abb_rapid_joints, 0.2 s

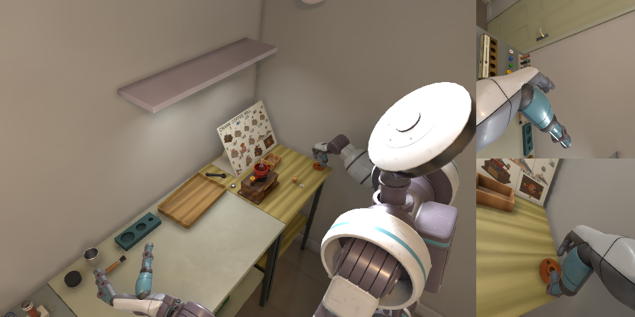R joints 3 36 26 107 18 -72 22, 503 -682 846, -3 -12 -99, 82 -57 5, 26, tips 24 26 133, 25 90 135, 8 54 93. L joints 15 20 48 134 49 -66 97, 540 542 1252, 88 -47 11, -47 -80 36, 119, tips 21 14 152, 30 -130 154, 6 -130 154. Torso joints 530. Base. Camera 38 754 2001, 46 -63 -63, -79 -62 4
T_ROB_R: MoveAbsJ [2.6,35.6,26.5,106.8,17.8,-72.3,22.2], vmax, fine, tool0;
T_ROB_R: g_MoveTo 25.7;
T_ROB_R: Set_thumb [24.2,26.3,133.2];
T_ROB_R: Set_index [25.2,90.3,134.8];
T_ROB_R: Set_middle [8.4,54.5,93.2];
T_ROB_L: MoveAbsJ [15.1,19.8,48.0,133.5,49.1,-66.2,97.0], vmax, fine, tool0;
T_ROB_L: g_MoveTo 119.0;
T_ROB_L: Set_thumb [21.4,13.5,151.9];
T_ROB_L: Set_index [29.9,-129.6,153.6];
T_ROB_L: Set_middle [5.8,-130.1,154.5];
Set_torso [530.4];
Set_base [0.0,0.0,0.0];

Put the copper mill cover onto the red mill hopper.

T_ROB_R: MoveAbsJ [3.6,36.8,26.1,105.1,18.7,-75.0,21.9], vmax, fine, tool0;
T_ROB_R: g_MoveTo 26.0;
T_ROB_R: Set_thumb [24.3,26.1,133.1];
T_ROB_R: Set_index [25.2,90.6,134.9];
T_ROB_R: Set_middle [8.3,54.5,93.4];
Set_base [0.0,-0.1,0.0];
